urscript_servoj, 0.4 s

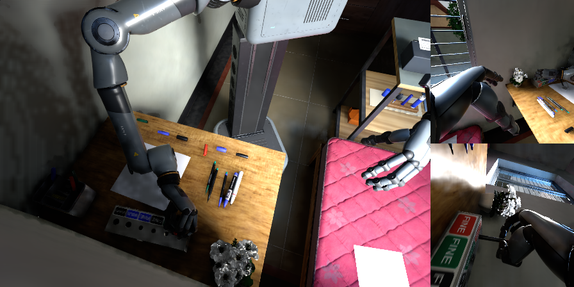R joints 39 83 -95 83 -85 -49 117, 566 -449 98, 81 -46 -37, 56 79 25, 0, tips 18 36 108, 25 56 108, 6 44 69, -13 41 61. L joints 61 75 -81 106 -33 20 151, 522 45 265, -21 -60 -77, -83 52 -18, 96, tips 17 13 122, 29 -106 123, 6 -107 125, -18 -107 121. Torso joints 683. Base. Camera 686 -356 754, -50 10 -86, 21 98 -1
servoj([0.6797, 1.4554, -1.6499, 1.4510, -1.4764, -0.8511, 2.0339]) # right
rq_move(255) # right
set_thumb([0.018, 0.036, 0.108]) # right
set_index([0.025, 0.056, 0.108]) # right
set_middle([0.006, 0.044, 0.069]) # right
set_ring([-0.013, 0.041, 0.061]) # right
servoj([1.0589, 1.3015, -1.4065, 1.8498, -0.5739, 0.3572, 2.6277]) # left
rq_move(0) # left
set_thumb([0.017, 0.013, 0.122]) # left
set_index([0.029, -0.106, 0.123]) # left
set_middle([0.006, -0.107, 0.125]) # left
set_ring([-0.018, -0.107, 0.121]) # left
set_torso([0.683])
set_base([0.000, 0.000, 0.0000])

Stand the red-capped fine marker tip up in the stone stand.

servoj([0.6776, 1.4491, -1.6498, 1.4428, -1.4774, -0.8521, 2.0371]) # right
set_thumb([0.018, 0.037, 0.108]) # right
set_index([0.025, 0.055, 0.108]) # right
set_middle([0.006, 0.044, 0.068]) # right
set_base([0.000, 0.000, -0.0001])
